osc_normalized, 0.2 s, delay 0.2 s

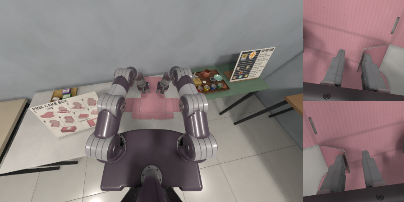R 567 -75 72, 5 23 -97, 0 97 23, 32. L 567 48 73, 6 -23 -97, 0 97 -23, 32. Base. Head 0 60. Camera 9 0 864, 50 0 -87, 0 -100 0

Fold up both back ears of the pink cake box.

[-0.003, -0.007, -0.090, 0.000, 0.000, 0.000, 0.31, -0.004, 0.011, -0.090, 0.000, 0.000, 0.000, 0.32, 0.000, 0.000, 0.000, 0.000, 0.000]
